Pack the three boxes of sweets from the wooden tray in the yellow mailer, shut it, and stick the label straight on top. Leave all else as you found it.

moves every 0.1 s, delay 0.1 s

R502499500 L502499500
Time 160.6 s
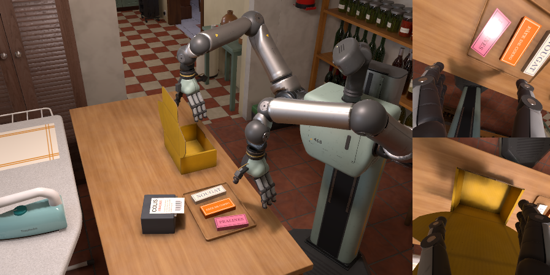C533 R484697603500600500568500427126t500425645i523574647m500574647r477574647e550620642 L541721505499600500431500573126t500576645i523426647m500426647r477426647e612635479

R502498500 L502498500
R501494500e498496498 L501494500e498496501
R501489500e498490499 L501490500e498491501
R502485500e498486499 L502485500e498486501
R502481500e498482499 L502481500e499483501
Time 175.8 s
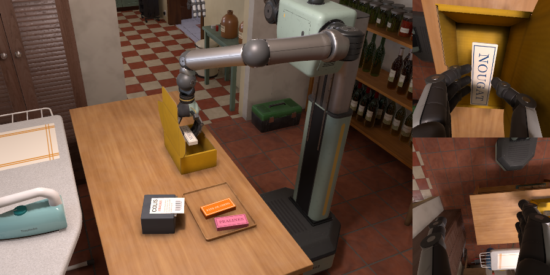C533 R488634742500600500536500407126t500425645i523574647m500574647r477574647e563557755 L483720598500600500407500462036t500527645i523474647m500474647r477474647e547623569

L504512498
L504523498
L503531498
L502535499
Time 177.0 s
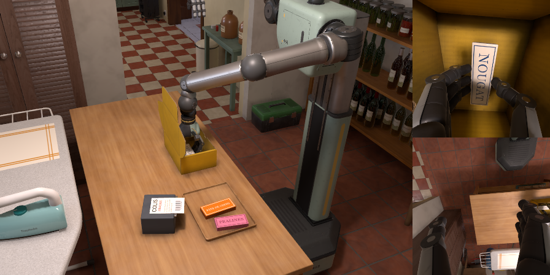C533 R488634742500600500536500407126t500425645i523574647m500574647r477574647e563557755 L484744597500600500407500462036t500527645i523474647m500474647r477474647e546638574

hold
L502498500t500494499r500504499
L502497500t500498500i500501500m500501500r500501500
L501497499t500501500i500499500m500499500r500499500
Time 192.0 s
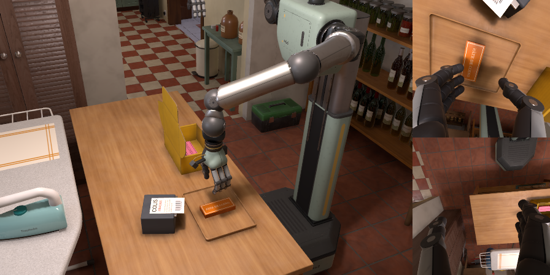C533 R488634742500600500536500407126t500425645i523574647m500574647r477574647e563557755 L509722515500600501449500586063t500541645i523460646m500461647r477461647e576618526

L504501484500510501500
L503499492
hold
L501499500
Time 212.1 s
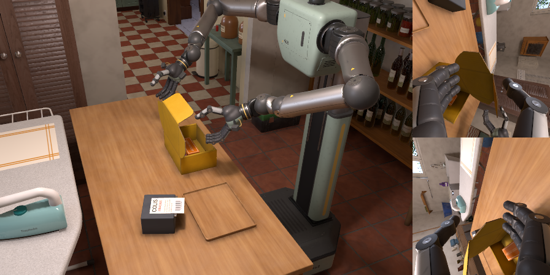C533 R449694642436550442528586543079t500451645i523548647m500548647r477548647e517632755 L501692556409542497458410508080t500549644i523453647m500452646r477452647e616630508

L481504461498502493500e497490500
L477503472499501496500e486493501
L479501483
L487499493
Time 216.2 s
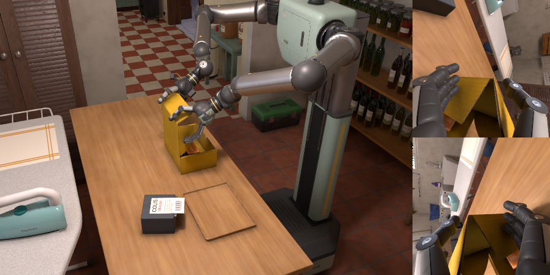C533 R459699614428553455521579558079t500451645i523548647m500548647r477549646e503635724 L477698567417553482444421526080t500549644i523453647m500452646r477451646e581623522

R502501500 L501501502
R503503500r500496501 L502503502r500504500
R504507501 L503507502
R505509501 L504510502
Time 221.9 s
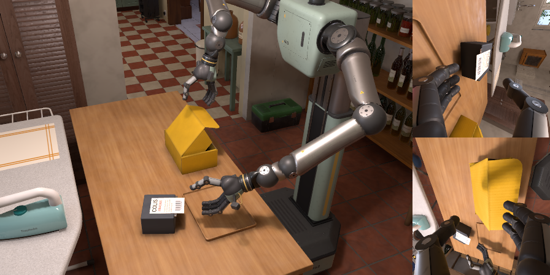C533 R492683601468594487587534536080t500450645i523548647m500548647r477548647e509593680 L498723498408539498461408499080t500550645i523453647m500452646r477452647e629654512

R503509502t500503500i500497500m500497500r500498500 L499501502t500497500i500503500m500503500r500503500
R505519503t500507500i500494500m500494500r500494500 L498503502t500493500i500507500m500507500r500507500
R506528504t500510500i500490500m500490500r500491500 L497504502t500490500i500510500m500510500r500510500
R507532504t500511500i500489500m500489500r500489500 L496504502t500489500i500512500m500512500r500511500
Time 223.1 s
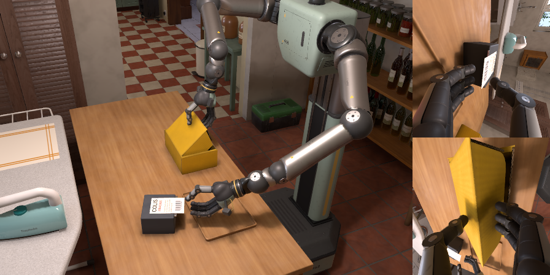C533 R492712600469594487587534536046t500469644i523532646m500532646r477532646e506609675 L491731498408539497461408498026t500524645i523481647m500480647r477480647e621660515

R504520503t500494501i500502501m500503501e500513495 L493501502t500496500
R505517504t500494502i500502501 L493500501t500497499i500502499r500502499
R506513504501500497500t500495501i500501501r500501500 L493500500t500499500i500501500r500501500
R507511504502500493500t500497501 L493499501t500499500i500501500m500501500r500501500
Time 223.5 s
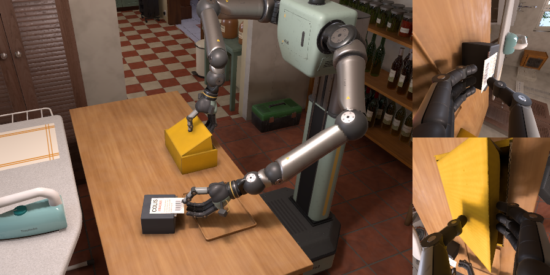C533 R494720601469594487587534536053t500464645i523535647m500535647r477535646e505614673 L488732498408539497461408498019t500519644i523484646m500483647r477483646e618662517

R505508503505500488500t500499500 L494499501t500496499i500502499m500503499r500503499
R503507503507500484500t500506499i500497499m500497499r500498500 L495499501t500500501i500499500m500501500r500501500
R502506502507500482500t500508499r500497500 L495499501t500500501i500499500r500499500
R502506502507500482500t500508499i500496499m500496499r500496500 L495499501t500501501
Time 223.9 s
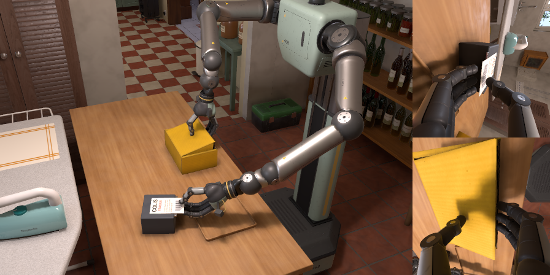C533 R496724602487599495591514538054t500463645i523535647m500535647r477535646e506617672 L485732498408539497461408498016t500518644i523484646m500485646r477485646e615663517

R502506502508500482500t500509499 L496498501m500499500r500499500
R502507502508500482500 L498498501
R502506501507500484500t500498501i500501501m500501501r500501500 L498498501
R502505501505500487500t500495501
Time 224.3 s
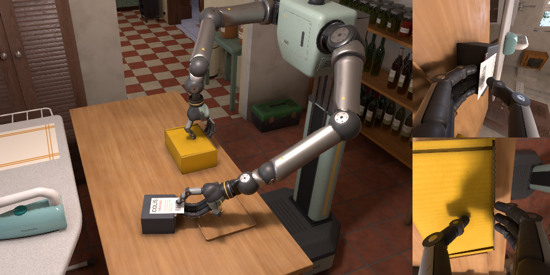C533 R496726602514599506592485537045t500470643i523532646m500532646r477532647e510623662 L483732498408539497461408498017t500519645i523483646m500484646r477484646e613663518

Rt500493502 L499499501
R501500502499500503500t500492502m500501500 L500499501
hold
Rt500492502
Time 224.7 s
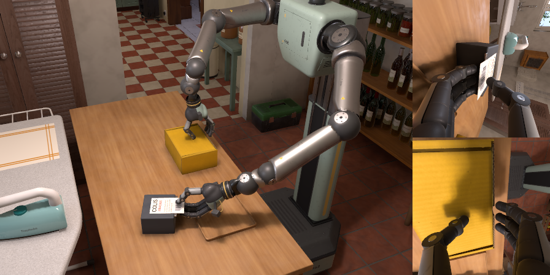C533 R496725602514599507592484537050t500466644i523534647m500534647r477533646e511623660 L483732498408539497461408498018t500519645i523483646m500484646r477484646e613663518

Rt500493502
Rt500493502
Rt500493502 Lt500492499i500503501m500505499r500503501
Rt500493501 Lm500507498
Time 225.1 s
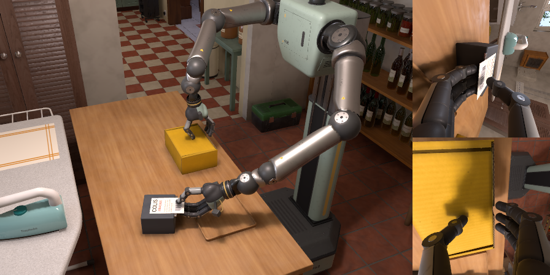C533 R496725602514599507592484537051t500465645i523534647m500534647r477533646e510623661 L483732498408539497461408498016t500518645i523484646m500484646r477484646e613663518

hold
Rt500492501 Lt500492499i500504500m500506498r500504500
Lt500492498m500506498
Lm500505498
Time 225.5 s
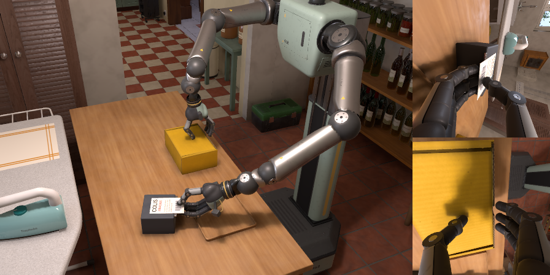C533 R496725602514599507592484537051t500465645i523534647m500534647r477533646e510623661 L483732498408539497461408498000t500509644i523488647m500491644r477488647e613663518

Lt500493497m500505498
Rt500491500 Lt500491497m500506498
Lt500491496m500506497
Lt500491496
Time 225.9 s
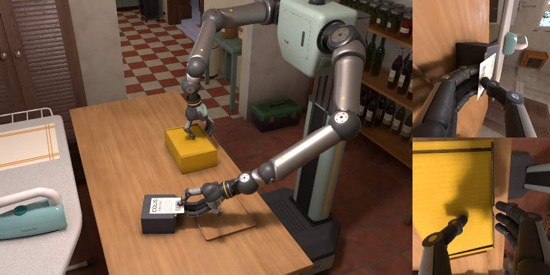C533 R496725602514599507592484537051t500465645i523534647m500534647r477533646e510623661 L483732498408539497461408498000t500507644i523489647m500491644r477489647e613663518

Lt500490495
hold
hold
R500498501 L501498501t500491495
R500495501 L501495501
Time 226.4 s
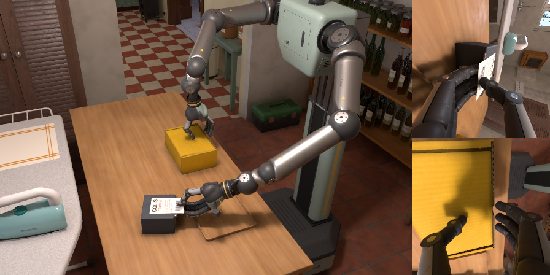C533 R496725602514599507592484537053t500464645i523534647m500534647r477533646e510623661 L483731498408539497461408498000t500505643i523489647m500490644r477489647e613663518

R500490501 L500490501
R500485501t500502500 L499485501
R498483500t500506500 L499481501
R495483499499500501500 L500479501t500501500
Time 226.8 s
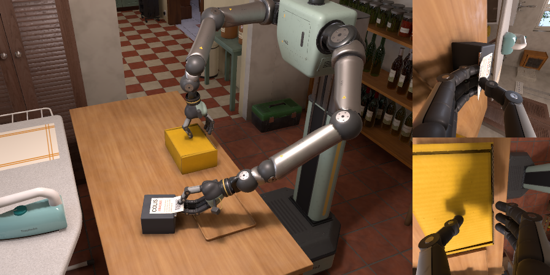C533 R495721602515599507591484537058t500458645i523534647m500534647r477533646e510620661 L482727498408539497461408498000t500503642i523489647m500490644r477489647e614661516

R491482497499500502500t500505500 L506477502t500503501
R489483496499500502500 L512476504t500504502
R486483494499500503500 L517477514t500503502
R484483493498500504500 L517479526
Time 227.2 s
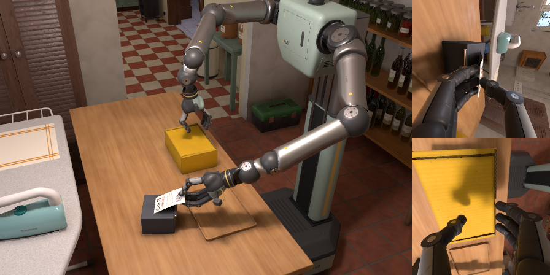C533 R490713599512599505592487537053t500463645i523534647m500534647r477533646e512616659 L485718499408539497461408498000t500507643i523489647m500492644r477489647e622655513

R483483492498500504500 L512482540t500498500
R483483493498500504500 L506483549t500495498
R484484493498500503500 L504485552
R483484493498500503500 L505487552500500500500
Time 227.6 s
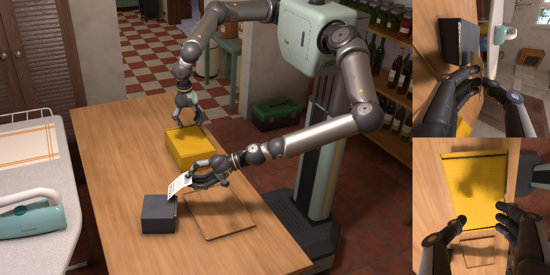C533 R484707596507600503592492537053t500464645i523534647m500534647r477533646e514613657 L490711514408539497461408498000t500508644i523489647m500493643r477489647e627652512

R485485493499500504500 L505490554500498499500t500496498
R487486495499500503500 L505493555500496498500t500494496
R491489496499500502500 L504496555501494498500t500492495e484513506
R493493498499500502500 L504498555501493497500t500491495
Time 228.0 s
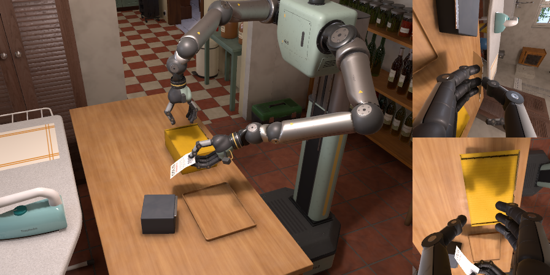C533 R476700592503600501593497538053t500464645i523534647m500534647r477533646e519612650 L492707539409541493459409496000t500507644i523489647m500493643r477489647e624656513

R496496500 L504498556500493497500t500490494m500505498
L505499555500493497500t500489494
L505499555501492497500t500490495
L504498555501492497500e460524523
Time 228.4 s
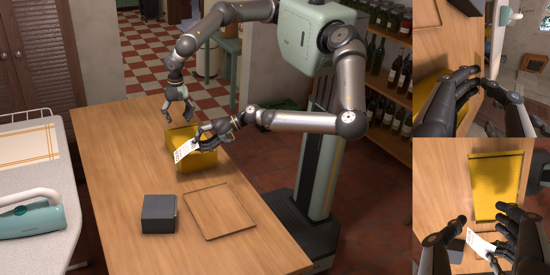C533 R474699591501600501593499538053t500464645i523534647m500534647r477533646e520612649 L494707563412545484456411491000t500505642i523489647m500491643r477489647e613666520

L504499553500493497500e450515525
L503499551500493497500e436500527
L504500549501493497500
L504500546500493497500
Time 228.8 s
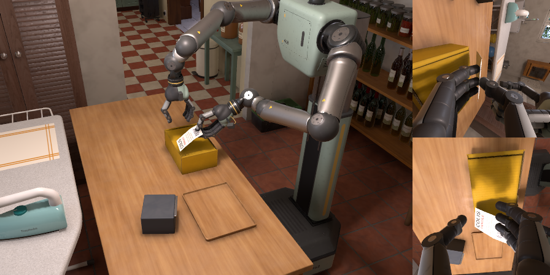C533 R474699591501600501593499538053t500464645i523534647m500534647r477533646e520612649 L496707583416549476453413486000t500504642i523489647m500491644r477489647e596669528

L504499540500494497500
L503498533500495498500
L504498525500496498500
L503497513
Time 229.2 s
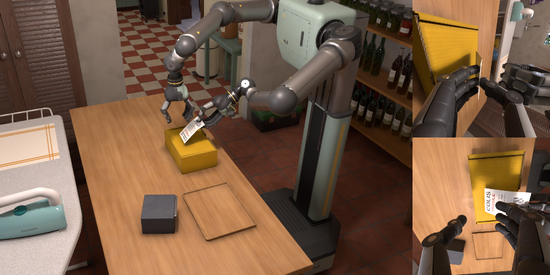C533 R473699591501600501593498538053t500464645i523534647m500534647r477533646e520612649 L497707600420552470451415481000t500504642i523489647m500491644r477489647e566653543

L503499504500499500500
hold
L501499501
hold
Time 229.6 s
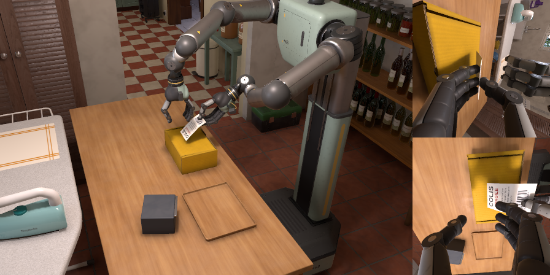C533 R474699591501600501593499538053t500464645i523534647m500534647r477533646e520612649 L498707603421553468451415480000t500504642i523489647m500491644r477489647e562651547

hold
R503500504 L502498502
hold
R503499503
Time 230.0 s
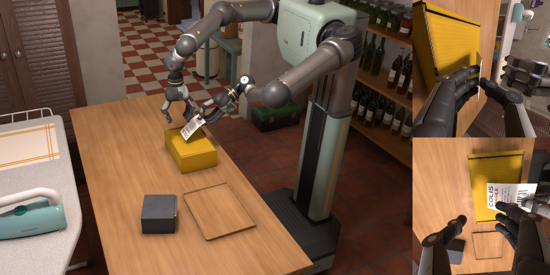C533 R474699591501600501593499538053t500464645i523534647m500534647r477533646e519612649 L498707603421553468451415480000t500504642i523489647m500491644r477489647e562651547

hold
hold
R498503502499500502500 L497502499
R494507503498500504500 L492506497
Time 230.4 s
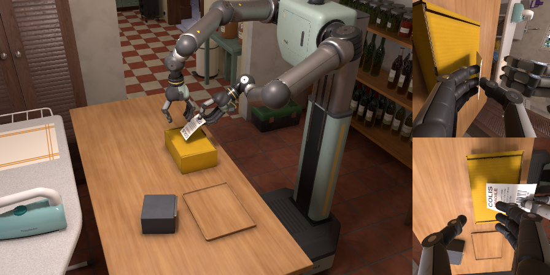C533 R474699592501600501593499538053t500464645i523534647m500534647r477533646e519612650 L498707603421553468451415480000t500504642i523489647m500491644r477489647e562651547

R489511503497500506500 L488510495500499500500
R487515502497500507500 L487512495
R490518502497501507500 L493513497
R495520502497501507500 L501513500
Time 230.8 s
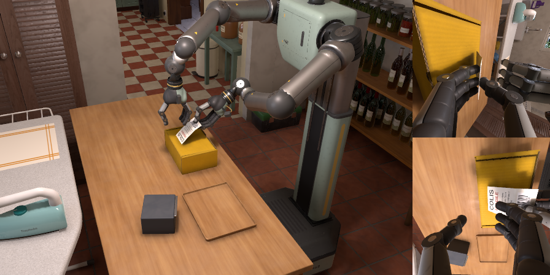C533 R469704592493600497592507538053t500464645i523534647m500534647r477533646e515613654 L492711601422553468451415480000t500504642i523489647m500491644r477489647e568662546

R499522502497500506500 L505513503
R501523502497500506500 L507514505
R501522501497500506500 L507513504
R502522501498500505500 L507513504
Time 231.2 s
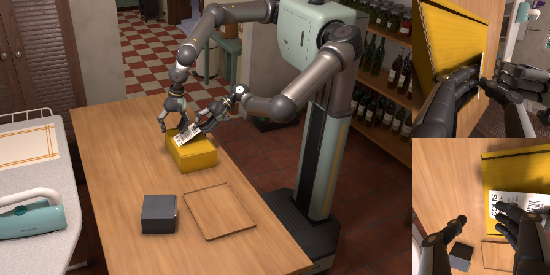C533 R467714592484598493591517537053t500464645i523534647m500534647r477533646e512617660 L493717601422553468451415480000t500504642i523489647m500491644r477489647e569664547

R502518501499500503500 L506510504
R502514501 L505507503
R501510501 L504503501500499500500
R501508501
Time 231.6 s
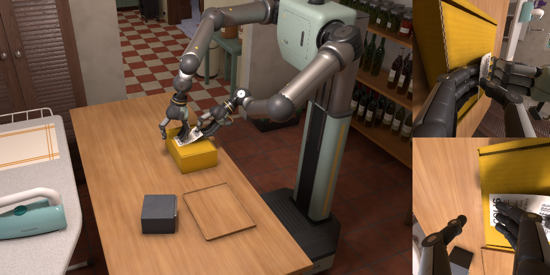C533 R468722592479597492590522536053t500464645i523534647m500534647r477533646e511622661 L495722602422553468451415480000t500504642i523489647m500491644r477489647e568665549

R501507501
R501507501
R501508501i500501500
R500508501
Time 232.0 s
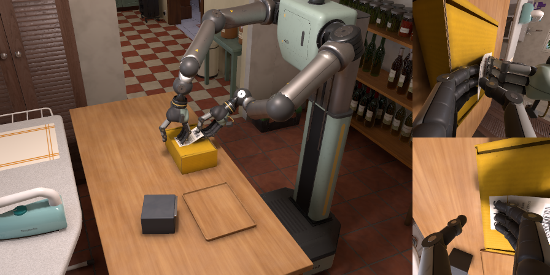C533 R468724592480598492591522536052t500464645i523533646m500533646r477533646e511624660 L495722602422553467451415480000t500504642i523489647m500490644r477489647e567665549

R500508501
Rr500502501
R500508501i500503501m500502501
Rr500503501
Ri500504502m500503502 Lt500509503i500497500m500501500r500497500
